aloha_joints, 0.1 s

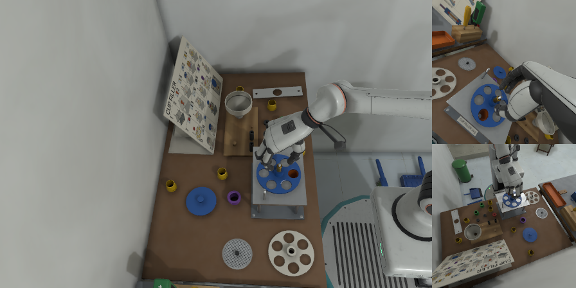R joints 24 -11 122 21 49 -70, 526 -100 213, 2 1 -100, 97 22 2, 47, tips 21 32 177, 33 100 178, 9 101 178, -14 57 91, -31 56 82. Torso joints 376. Base. Camera 596 445 1173, 13 -53 -84, -99 -8 -10
[0.428, -0.194, 2.129, 0.368, 0.860, -1.229, 0.35, 0.021, 0.032, 0.177, 0.033, 0.100, 0.178, 0.009, 0.101, 0.178, -0.014, 0.057, 0.091, -0.031, 0.056, 0.082, 0.376, 0.000, 0.000, 0.000]

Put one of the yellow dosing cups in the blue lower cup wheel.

[0.459, -0.241, 2.096, 0.270, 0.919, -1.118, 0.36, 0.021, 0.031, 0.177, 0.033, 0.102, 0.178, 0.009, 0.103, 0.178, -0.014, 0.057, 0.093, -0.031, 0.056, 0.084, 0.376, 0.000, 0.000, 0.000]
